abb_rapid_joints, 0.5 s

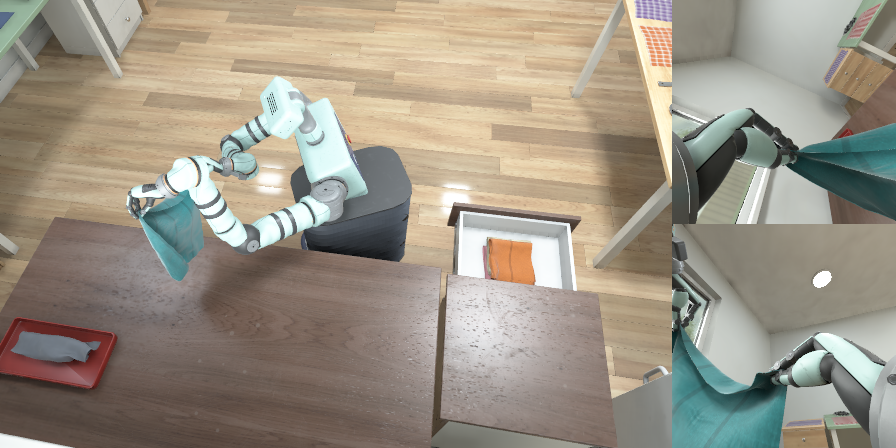R joints 83 16 -48 118 -8 -102 131, 537 80 1134, 85 52 -5, 36 -50 79, 0, tips 12 36 105, 21 40 105, 3 40 106. L joints 110 48 -4 79 75 -129 42, 643 290 1279, 52 24 -82, -85 24 -47, 0, tips 12 -33 105, 19 -39 104, 5 -40 106. Torso joints 121. Base. Camera 269 1080 2284, -10 -52 -85, -97 26 -4
T_ROB_R: MoveAbsJ [82.9,16.4,-47.7,118.4,-8.0,-102.1,131.4], vmax, fine, tool0;
T_ROB_R: g_MoveTo 0.0;
T_ROB_R: Set_thumb [12.3,35.8,105.5];
T_ROB_R: Set_index [21.1,40.4,105.0];
T_ROB_R: Set_middle [2.7,39.7,106.2];
T_ROB_L: MoveAbsJ [109.7,47.7,-4.3,78.6,75.4,-129.0,41.7], vmax, fine, tool0;
T_ROB_L: g_MoveTo 0.0;
T_ROB_L: Set_thumb [12.1,-33.2,105.2];
T_ROB_L: Set_index [19.3,-38.7,104.4];
T_ROB_L: Set_middle [4.5,-40.4,106.2];
Set_torso [121.1];
Set_base [0.0,0.0,0.0];

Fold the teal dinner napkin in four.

T_ROB_R: MoveAbsJ [84.7,9.4,-39.7,120.5,6.0,-106.8,128.1], vmax, fine, tool0;
T_ROB_R: Set_thumb [14.6,53.6,99.1];
T_ROB_R: Set_index [16.8,30.7,101.0];
T_ROB_R: Set_middle [3.9,33.1,102.6];
T_ROB_L: MoveAbsJ [101.2,52.8,2.8,83.7,83.9,-129.7,38.6], vmax, fine, tool0;
T_ROB_L: Set_thumb [14.6,-50.9,98.3];
T_ROB_L: Set_index [16.0,-29.6,100.4];
T_ROB_L: Set_middle [4.3,-33.6,102.5];
